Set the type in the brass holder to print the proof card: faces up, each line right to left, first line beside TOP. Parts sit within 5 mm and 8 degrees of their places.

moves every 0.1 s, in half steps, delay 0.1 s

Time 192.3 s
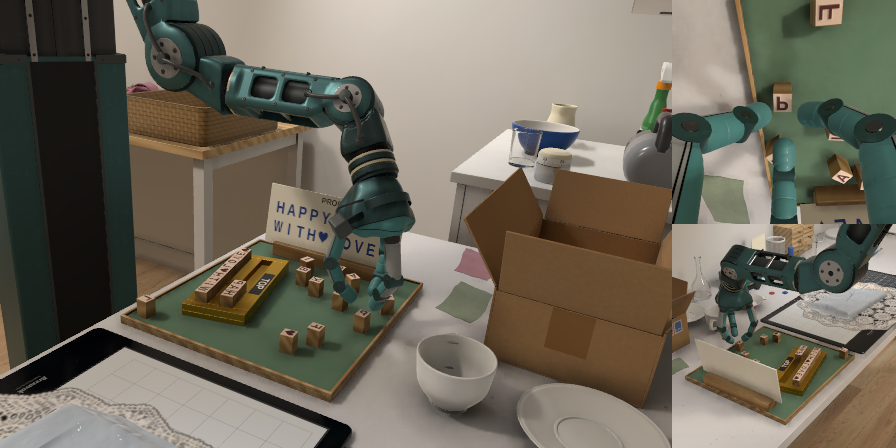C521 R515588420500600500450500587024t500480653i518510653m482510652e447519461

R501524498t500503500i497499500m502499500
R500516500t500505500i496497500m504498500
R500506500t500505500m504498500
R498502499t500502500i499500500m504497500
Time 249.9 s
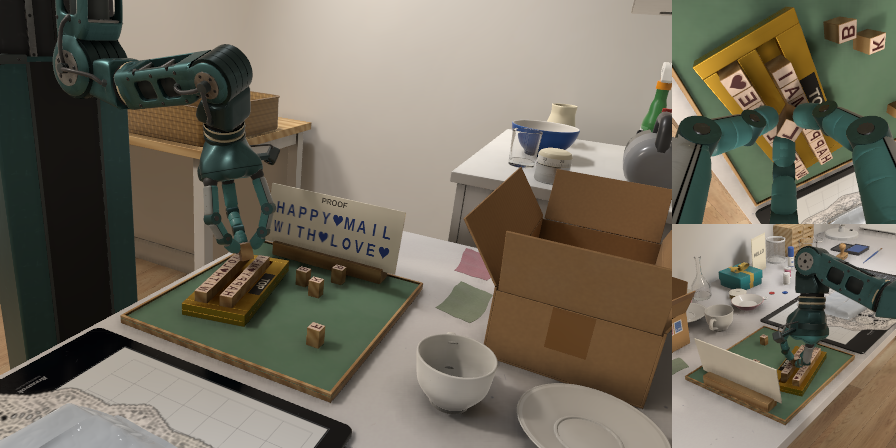C521 R471582451517597480520477405015t500486652i515509653m485508653e410528476

R541500532534570549500m512493494
R534500527523558544500i487493493
R526500521512544533500m513493493
R512498513506524518500i486492493m513492493
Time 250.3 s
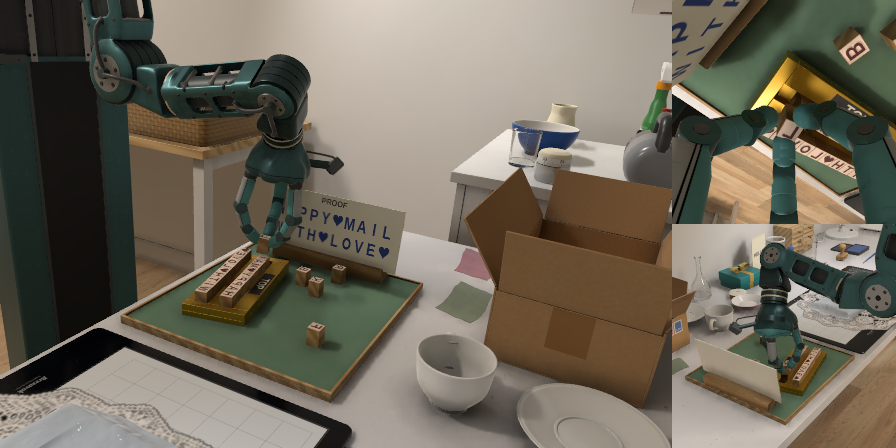C521 R478583458481598501477496403015t500486652i515509653m485508653e427526468

R502498505502508505500
Ri486492492m514492492
Ri485491492
Rm515492492
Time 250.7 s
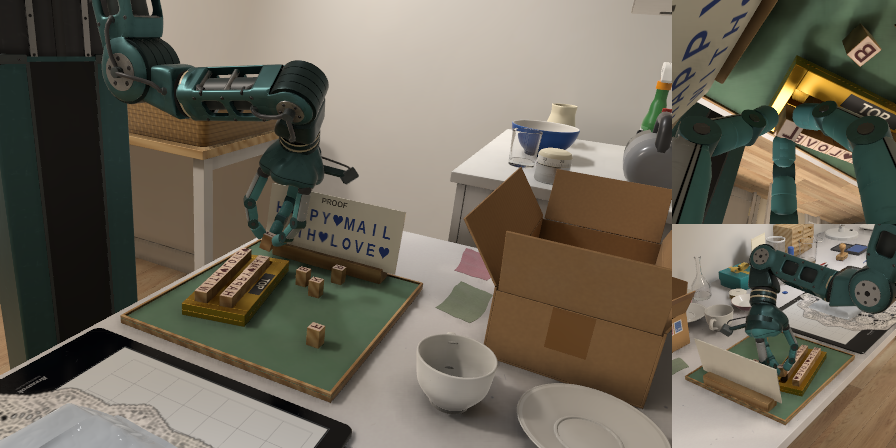C521 R479582460476597504471496405015t500486652i515508653m486508653e428526468

R501502498
R498514495500498500500i484491491m515491492
R496524490
R497526490500498500500i483490491m516491491
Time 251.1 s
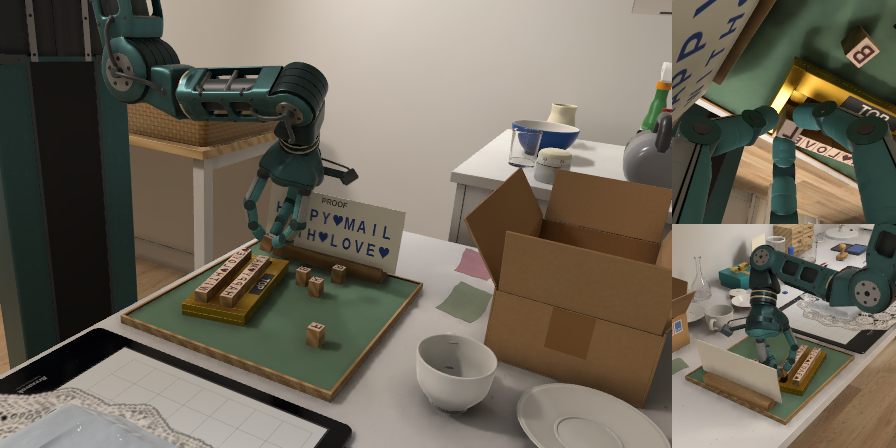C521 R479585459476597504471497404015t500486652i515508653m486508653e428526468

R499520493
R502512496i483490490m517490491
R503506497i482490490
R505502498501500498500
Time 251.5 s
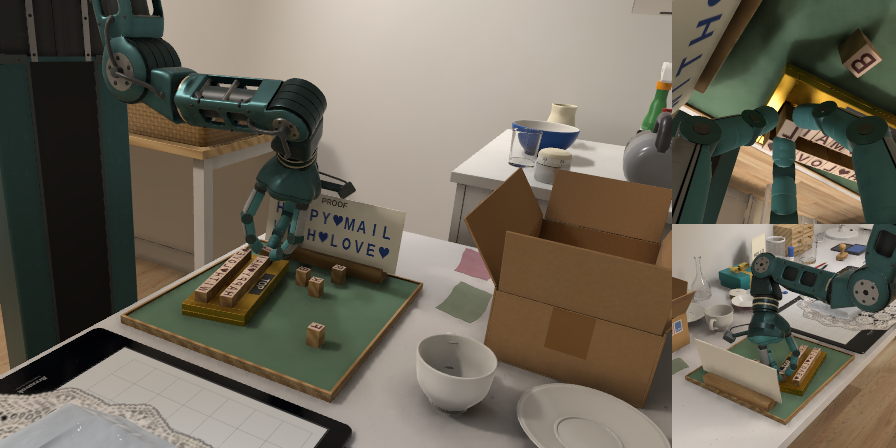C521 R479588457476597504472497404015t500486652i515508653m486508653e429525467

R503502499500500496500i482489490m518490490
R497504501496500483500i481489489
R490504503492500471500
R488502504493500469500i481489489m519489489
